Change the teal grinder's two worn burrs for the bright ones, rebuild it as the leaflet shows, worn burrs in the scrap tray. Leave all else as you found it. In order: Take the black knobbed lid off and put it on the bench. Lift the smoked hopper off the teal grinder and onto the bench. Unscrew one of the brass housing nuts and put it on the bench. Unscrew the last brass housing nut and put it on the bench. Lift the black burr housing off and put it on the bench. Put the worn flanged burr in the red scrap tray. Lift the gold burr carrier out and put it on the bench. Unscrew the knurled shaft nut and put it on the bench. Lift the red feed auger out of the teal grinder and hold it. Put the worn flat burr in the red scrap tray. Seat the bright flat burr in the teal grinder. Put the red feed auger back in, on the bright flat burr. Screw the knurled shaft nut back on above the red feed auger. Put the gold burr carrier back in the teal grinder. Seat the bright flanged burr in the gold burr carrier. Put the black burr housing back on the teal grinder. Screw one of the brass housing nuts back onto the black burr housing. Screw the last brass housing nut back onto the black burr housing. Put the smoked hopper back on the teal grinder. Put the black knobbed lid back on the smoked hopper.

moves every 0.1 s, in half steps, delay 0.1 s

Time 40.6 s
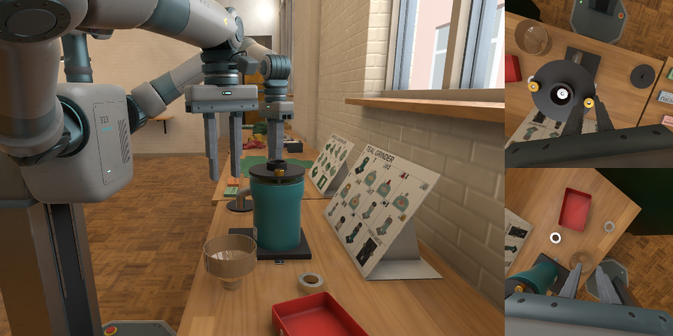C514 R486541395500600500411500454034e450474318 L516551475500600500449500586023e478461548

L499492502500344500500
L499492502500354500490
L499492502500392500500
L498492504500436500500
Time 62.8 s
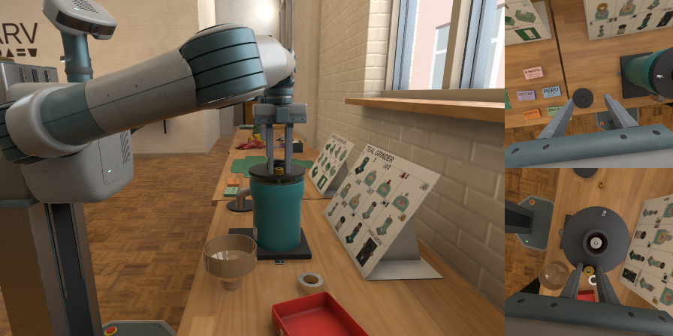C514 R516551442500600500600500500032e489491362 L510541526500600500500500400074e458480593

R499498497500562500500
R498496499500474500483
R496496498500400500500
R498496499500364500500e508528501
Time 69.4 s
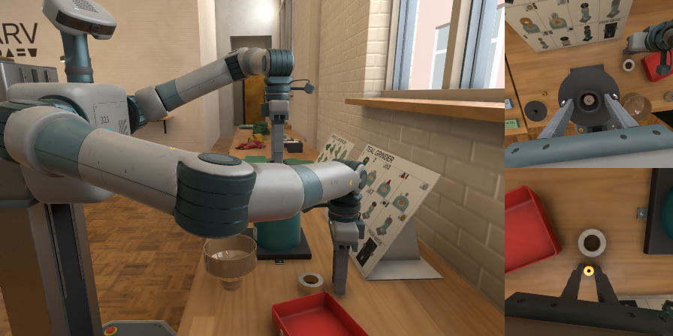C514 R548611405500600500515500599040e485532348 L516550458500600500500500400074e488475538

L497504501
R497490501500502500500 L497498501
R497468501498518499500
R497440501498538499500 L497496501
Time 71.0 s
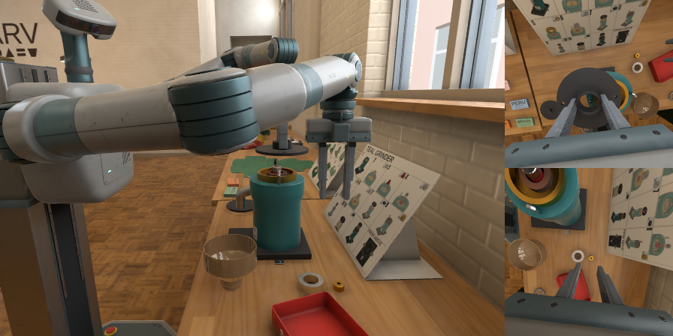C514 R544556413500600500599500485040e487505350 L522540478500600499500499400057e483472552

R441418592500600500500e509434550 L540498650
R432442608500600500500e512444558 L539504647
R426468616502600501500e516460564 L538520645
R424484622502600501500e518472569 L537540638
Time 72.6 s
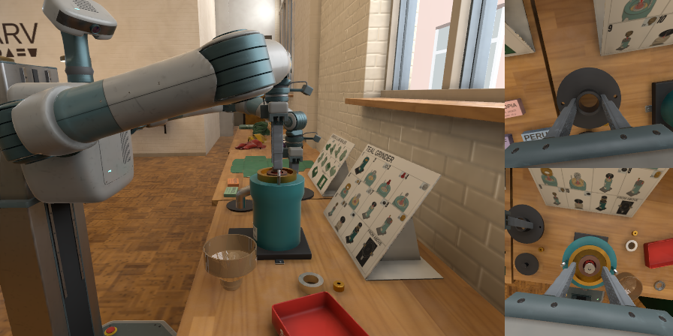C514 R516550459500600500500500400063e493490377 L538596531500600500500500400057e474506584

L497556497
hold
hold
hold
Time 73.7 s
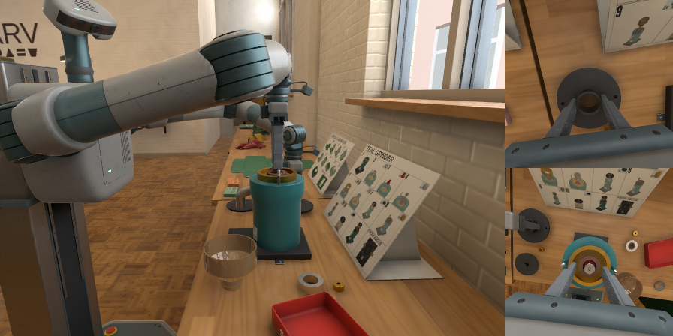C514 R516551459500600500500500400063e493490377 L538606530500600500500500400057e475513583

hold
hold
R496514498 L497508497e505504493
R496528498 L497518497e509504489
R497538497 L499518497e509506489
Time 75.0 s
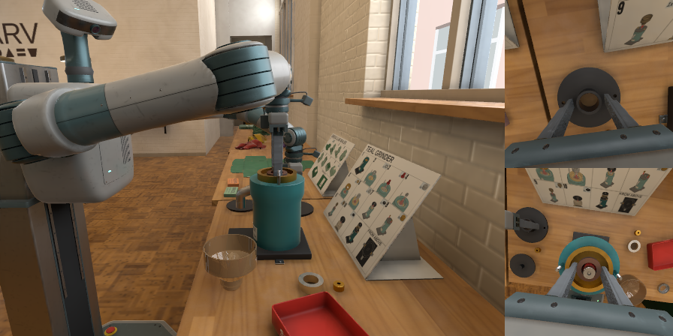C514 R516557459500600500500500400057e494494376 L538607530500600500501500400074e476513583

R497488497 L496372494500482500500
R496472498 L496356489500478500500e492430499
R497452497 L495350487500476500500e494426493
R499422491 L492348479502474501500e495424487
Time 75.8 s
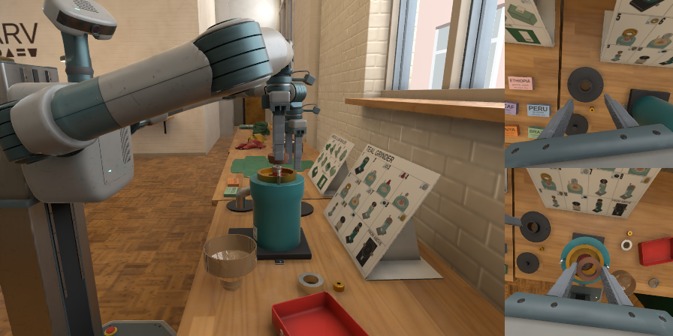C514 R517542454500600500499500400057e492487375 L536565526500600500526499403074e472493583

R523482351500516500500 L473378415502474501540e514430447
R524492347500514500500 L466398396502476501540e520438437
R522496346500514500500 L462422381500476500540e526446429
R522500346498514499500 L458450369500476500515e531456422
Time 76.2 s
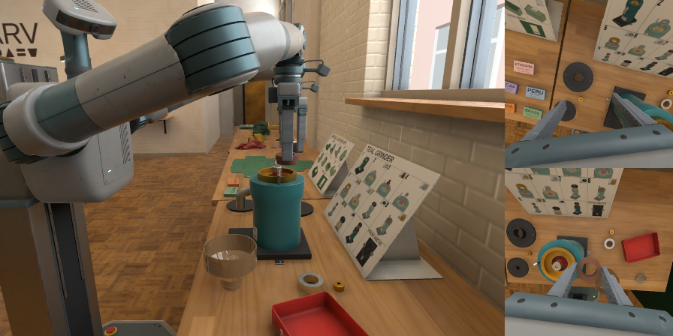C514 R521539432500600500491500400057e486486358 L532547513500600500540500408114e474481576

R522502346498516499500 L457470362500478500500e534464415
R524508347498516499500 L455486357499478502500e538470407
R524514347500518500500 L453494356499480502500e537474403
R523522349500518500500 L453498356499478502500e535476398
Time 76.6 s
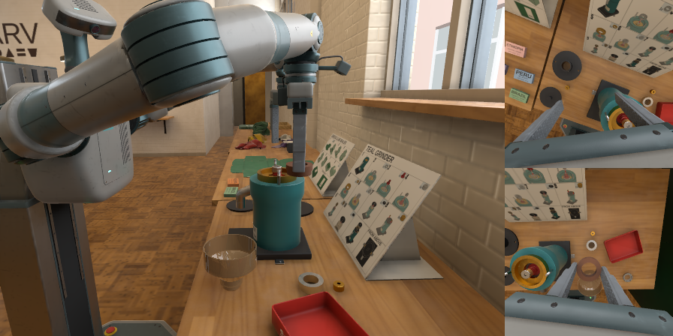C514 R525540408500600500483500401057e478489341 L526542491500600500551500414126e478474564

R523532351500518500500 L453502356498478499500e534480395
R523544355498520499500 L454510358498478499500e531486392
R520554361498520499500 L457520366498480499500e530492395
R519568369498520499500 L467536399
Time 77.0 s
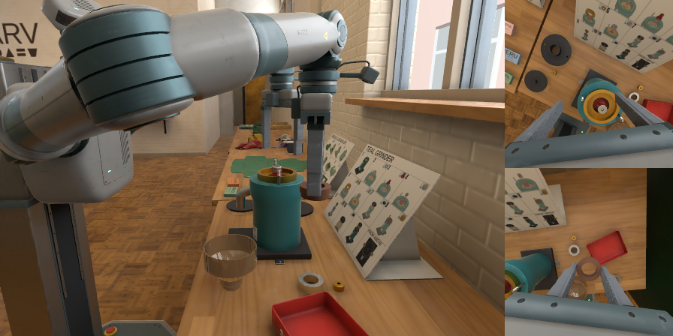C514 R529546385500600501473501404057e470494328 L519543469500600501561500420126e483470548

R518580377498520499500 L477548436498492499500
R516598392498520499500 L488542471
R516610407500518500500e475552467 L493526491
R512624427500518500500
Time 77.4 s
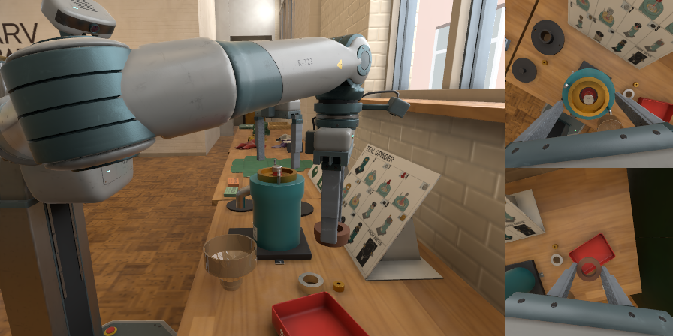C514 R532560365500600500463500407057e463501319 L516550458500600500564500424126e486471538

R508632440498516499500
R502640460498516499500
R501638477498514499500
R498622490500512500500
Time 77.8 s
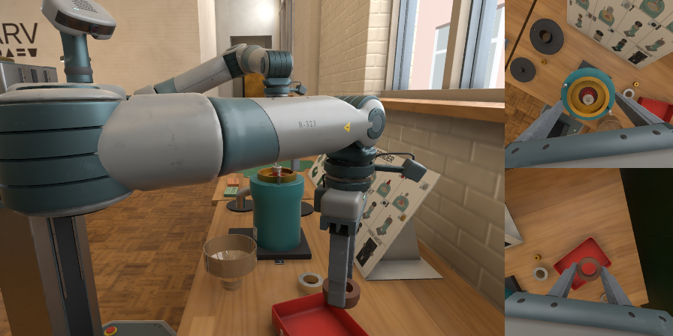C514 R534581356500600500455500411057e460510315 L516550458501600500564500424126e487472537

R499594497501510498500e506538502
R498558499
hold
hold
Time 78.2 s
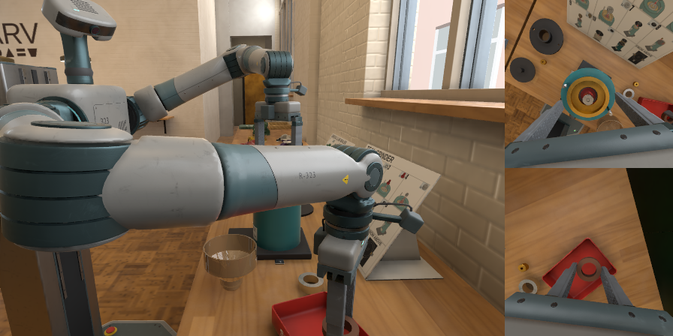C514 R534596355500600500450500413057e459518314 L516551458500600500564500424126e487472538

hold
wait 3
R498496506 L498500504
R498494506 L498500506
hold
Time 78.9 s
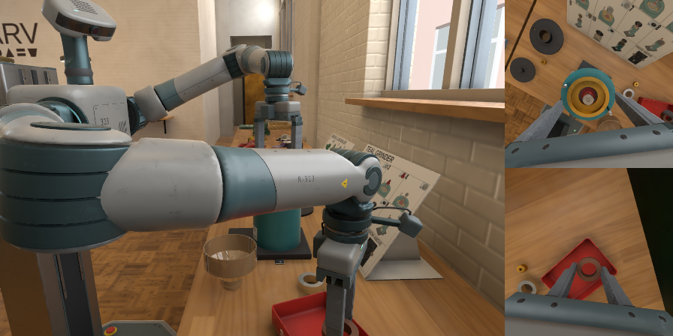C514 R534597355500600500450500413057e459518314 L516550458500600500564500424126e486472537

R498494504
hold
hold
R494512504 L497514503
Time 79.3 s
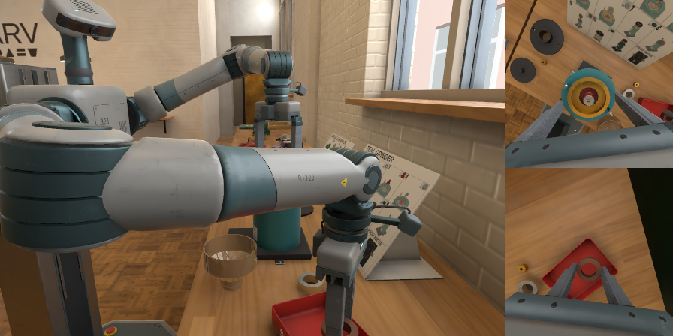C514 R534596356500600500450500413057e459518314 L516551458500600500564500423126e486473538

R490526502 L497530503
R490542502 L497542503
R493548501 L497542501
R497546503 L497530501
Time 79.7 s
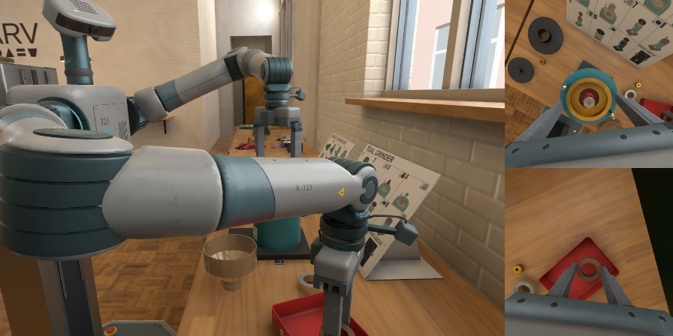C514 R533601356500600500450500413057e459519314 L516555458500600500564500424126e487474538

R497542503 L497516501500500500476
R497528501 L497504503
R497514501500500500510
R499504502500500500509 L497498503
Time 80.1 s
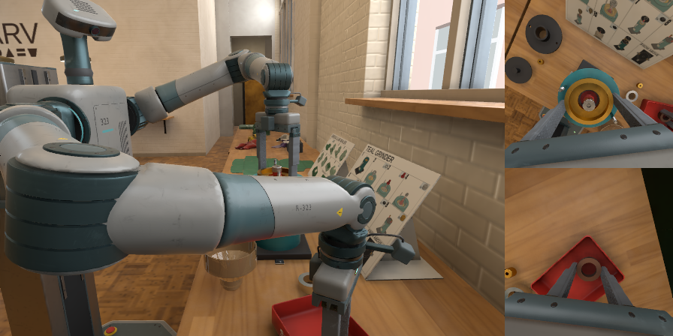C514 R533608356500600500450500413060e460523315 L516558458500600500564500424111e488476538

R499498502
L497496501
R497490501 L499490502
R497466501500506500500 L499472502
R497432503500512500500 L497448503
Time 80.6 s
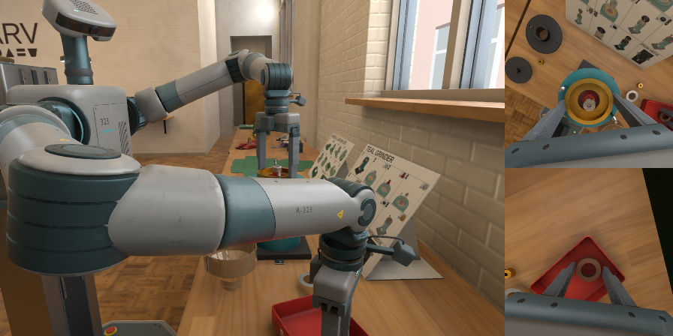C514 R533608356500600500450500413066e460523315 L516558458500600500564500424111e488476538

R498394506500518500500e503454499 L491418511
R495368511498522499500e502442501 L481398524e485470509
R494352519498526499500e506436507 L457410554e463454551
R491348531500528500500e511438511 L436436584e453462584
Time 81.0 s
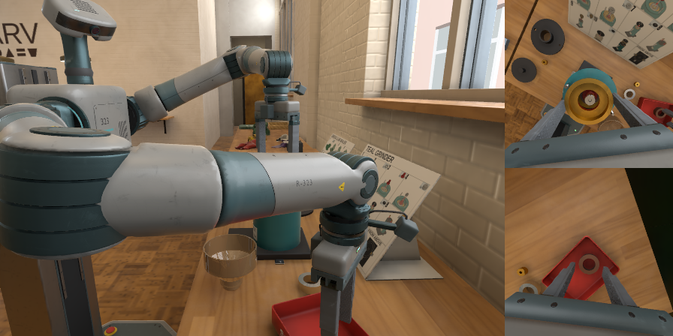C514 R533595356500600500444500417066e459517314 L515548459500600500564500424111e486472539

R491350546500530500500e516438518 L419466609e445470609
R487354560499532502500e523438527 L410482618e443486619
R485366576499534502500e531438535 L409492622e440496620
R483376591499534502500 L407500621e438506619
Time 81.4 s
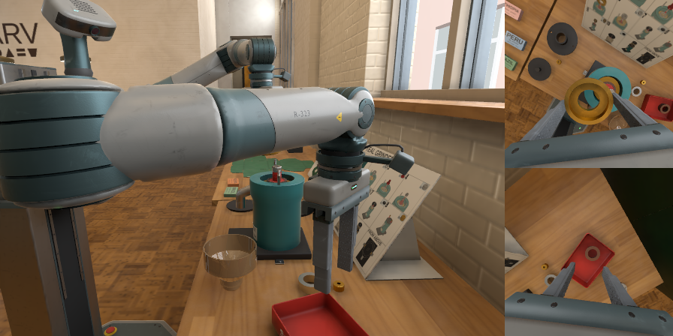C514 R532572362501600500431501427066e460508315 L505540473501600500564499424111e478467554

R480390607500536500500 L411516616e440516616
R477404621500536500471 L415540607e445530607
R476418633500536500500 L431574590e463546586
R475432639500536500500 L447604569e483560565
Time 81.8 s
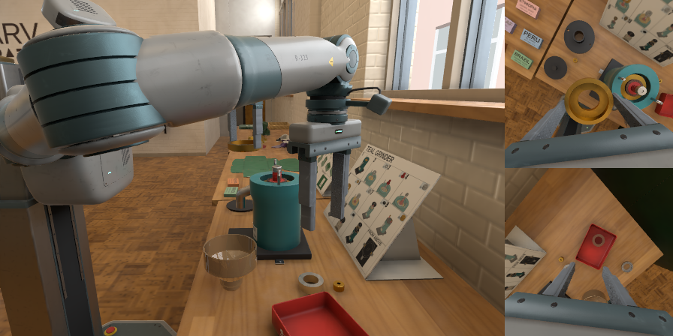C514 R530554377500600500419500442058e465498322 L492542491501600500564499423111e468468573

R475446646500534500500 L462626547e504568541
R474460648502534501500 L473636532e519576528
R473470649502532501500 L480642522e526580515
R470480650502530501500 L482644516e531584509
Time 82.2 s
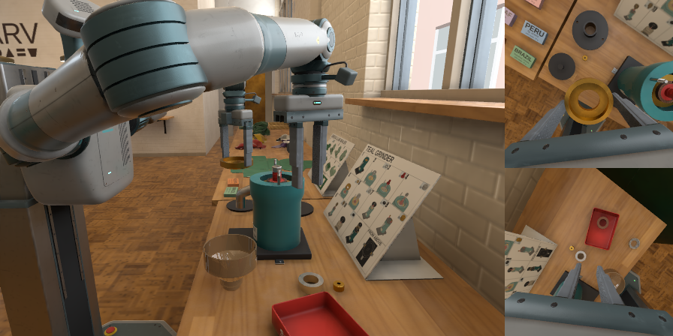C514 R526545399501600499409500458037e473491334 L485560500500600500564500424111e467477582

R471486653500528500500 L486644512e533590503
R471492653500526500500 L491644507e535588493
R471496653500526500500 L492642503e535590489
R471498653503526499500 L495638502e532590486
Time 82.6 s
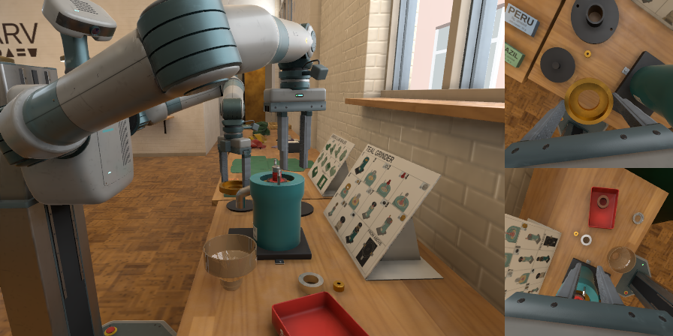C514 R522542423500600499404500473037e481485349 L483583502500600500565500424111e472491583

R471502653503528499500 L496616500e526580489
R472508647503530499500 L496590500e519564491
R475518624 L496554498e512542492
R480526593502514501500 Le506522496
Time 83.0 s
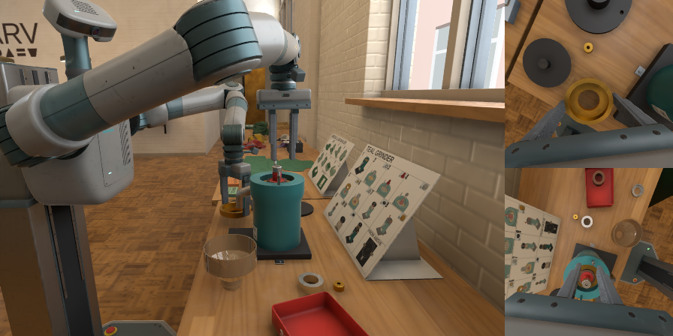C514 R518543447500600499401500488037e488482368 L483603503500600500564500424111e476503581

R487524555
hold
hold
R497500501501500498500
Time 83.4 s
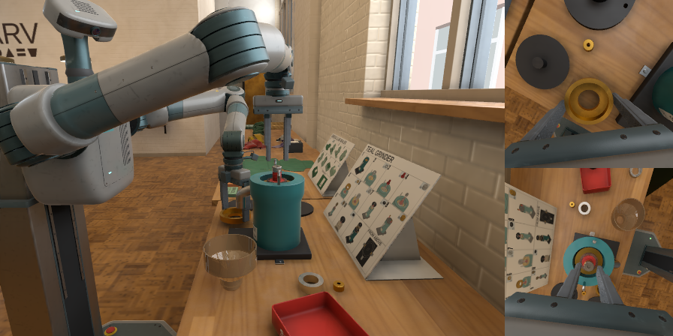C514 R516547459499600500400499494037e490483378 L483607503500600500564500423111e477506580

L498496499
hold
hold
hold
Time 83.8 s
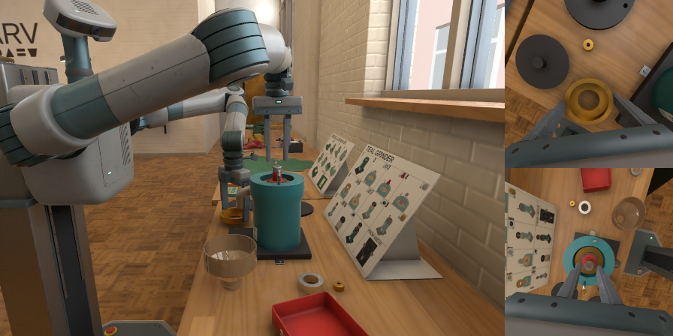C514 R516547459500600500400500494037e491483378 L483607503500600500564500424111e477506581

R497498497 L499496497
R496498494 L500496496
hold
hold
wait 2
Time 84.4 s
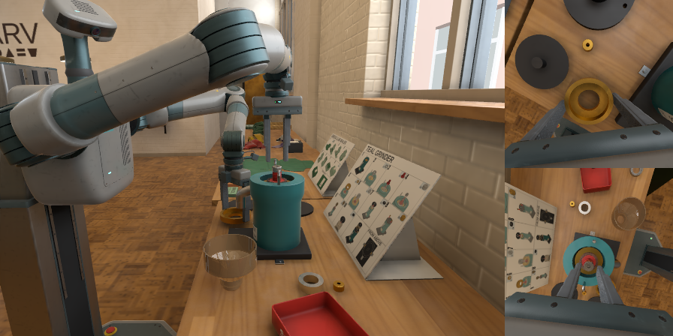C514 R516547459500600500400500494037e490483377 L483607503500600500564500424111e477506580

R499512497 L496508498
R499528497 L496518498
R499538497 L496518498
R499538497 L499512497500500500515
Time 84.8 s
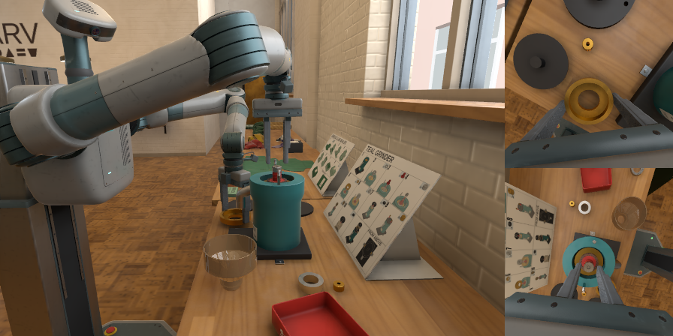C514 R516549459500600500400500494037e491484377 L483609503500600500564500424111e477507580

R498526499 L499502497
R498514499500492500479
R498504499500454500500 L498496499
R498500499500410500500 L498492499
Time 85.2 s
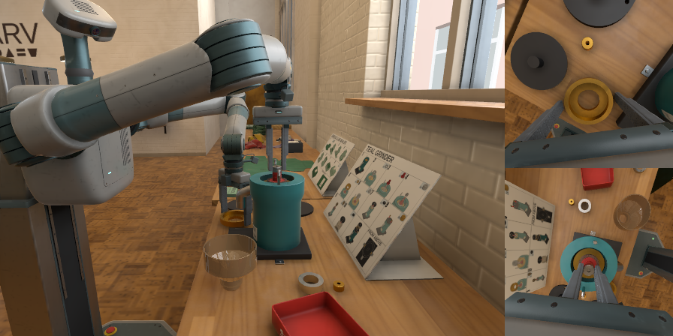C514 R516553459500600500400500492026e492486377 L483610502500600500564500424126e478508580

R498500499500374500500e508526501 L498472499500506500500
R498500499500354500500 L498444499500512500500
R498500499500346500500 L498410499500522500500e484436506
R499500497500344500500 L498386499500528500500e476420509
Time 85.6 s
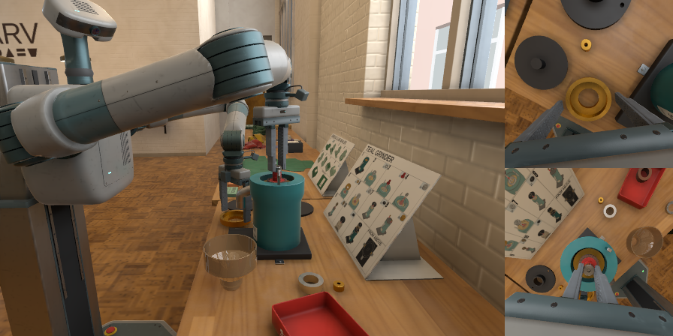C514 R516553459500600500425500434026e492489377 L483605502500600500562500421126e477506580

R498500499499344502500 L497370501500534500500e469410511
R498500499499344502500 L497364501500538500500
R498500499499344502500 L497360503502540501500
R498500499500344500500e507526505 L498360504502544501500
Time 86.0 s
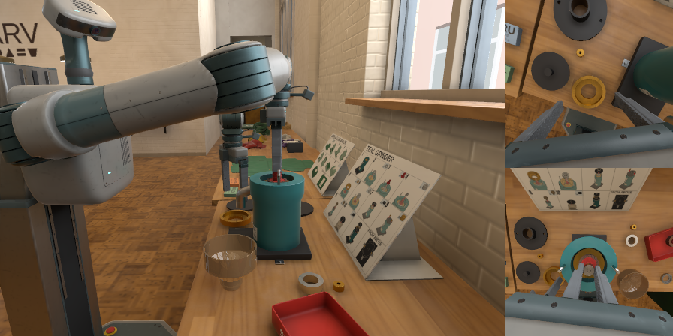C514 R516553459500600500498500400026e494494377 L483585503501600499547499411126e472493582

R498500499500344500500 L498360506502548501500
R498500499500344500500 L499360508502550501500e459436515
R498500499500344500500 L497360512500544500500e454440515
R498500499500344500500 L498364519499536502500e454446517
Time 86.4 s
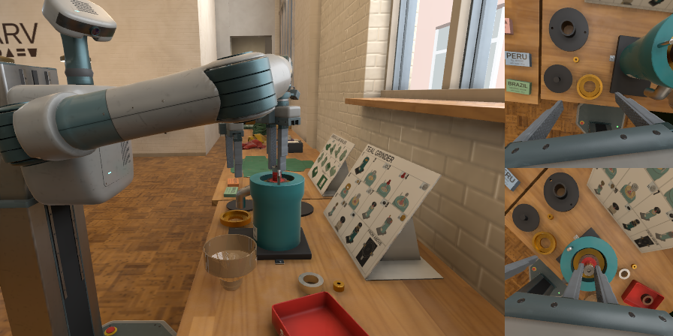C514 R516553458500600500572500431026e494498377 L483564504501600500523500403126e466482585

R498500499500344500500 L498378536499528502500
R498500499500344500500 L497398553501524503460
R498500499500344500500e504518506 L498432565502520501460
R498500499500344500500 L498462565502518501460
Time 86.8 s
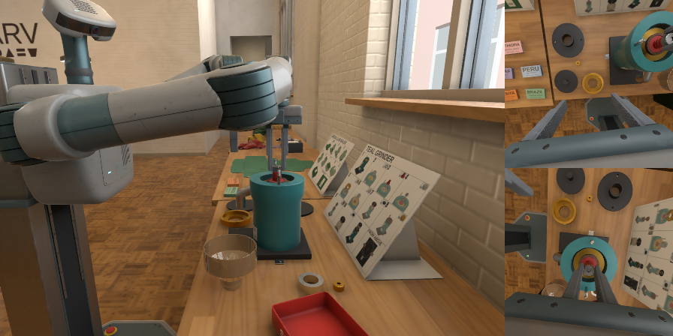C514 R516553458500600500600500507026e495501377 L483545510500600499507499400093e457475590

R498500499500344500500 L499484548500512500460
R498500499500344500500 L499494528500506500472
R498500499500344500500 L498498510
R498500499500344500500e503512508
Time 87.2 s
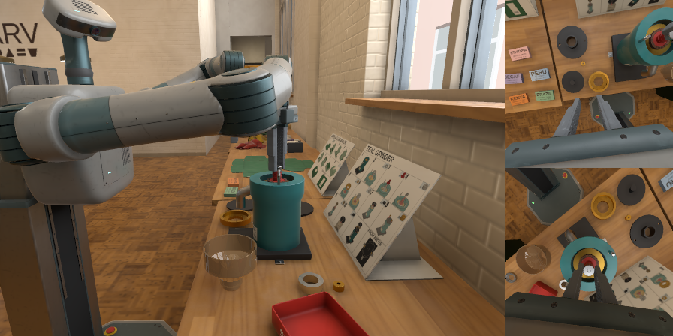C514 R516553458500600500562500578026e495503378 L483542517500600499500499400040e451477596

R498500499500344500500
R498500499500344500500
R498500499498344499500
R498500499498344499500
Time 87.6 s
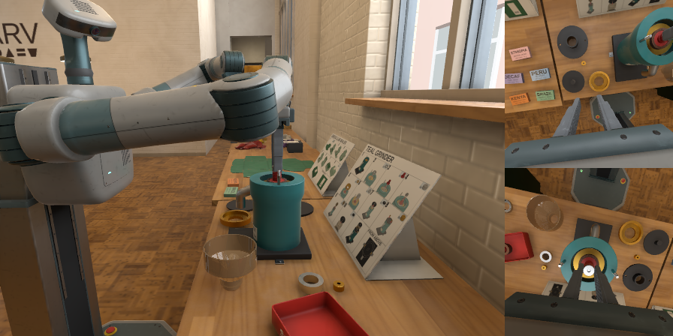C514 R516553458500600500484500599026e496505378 L483543517500600499500499400040e451477596

R498500499498344499500e502512505
R498500499500360500500e501504503
R498500499500436500500e496474494
R498500499500526500510
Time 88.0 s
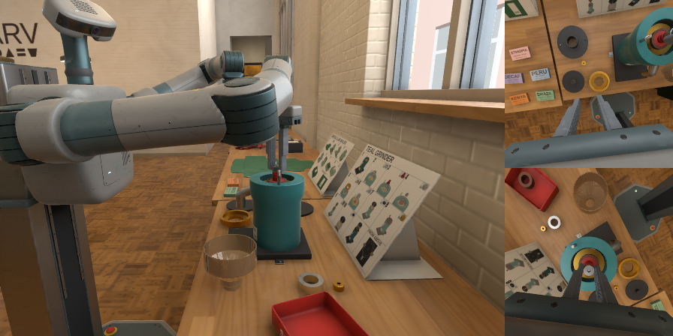C514 R516553458500600500418500558026e496507379 L483543517500600499501499400040e451477596

R498500499500600500508e494466493
R498500499500636500500
R499496497500650500500
R499498497501652498500
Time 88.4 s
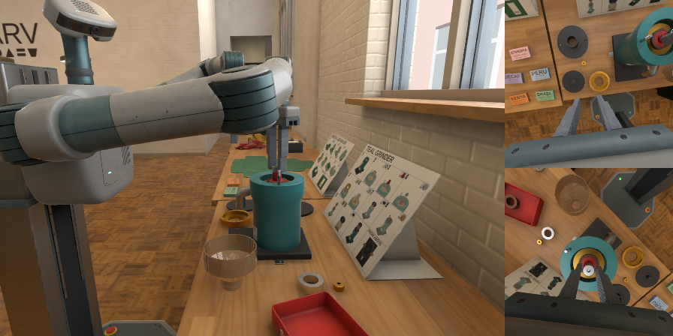C514 R516554459500600500452500588034e495502378 L483543517500600499501499400040e451477596

R499498497501654498500e496480498
R497498497501654498500
R496498498500656500500
R496498498500656500500
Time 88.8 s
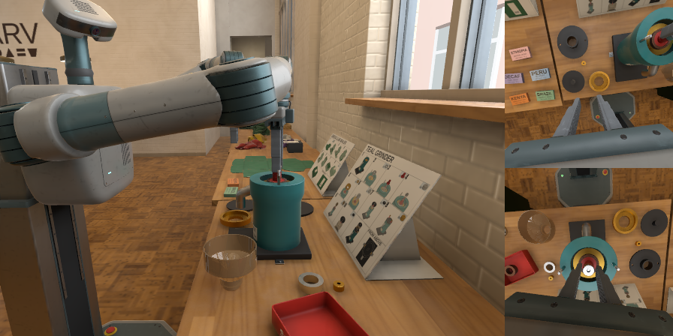C514 R516553459500600500532500595034e495499377 L483543517500600499501499400040e451477596

R499498497500656500500e496482498
R499496497501654498500
R499496497501654498500e494474498
R497498497500654500500
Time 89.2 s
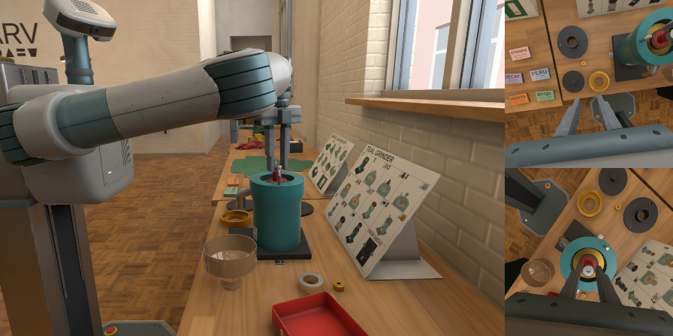C514 R516553459500600500592500540034e494496377 L483543517500600499501499400040e451477596

R498498499500656500500
R498498499500656500500e495478502
R496498498501656498500
R497498497501654498500e492470499
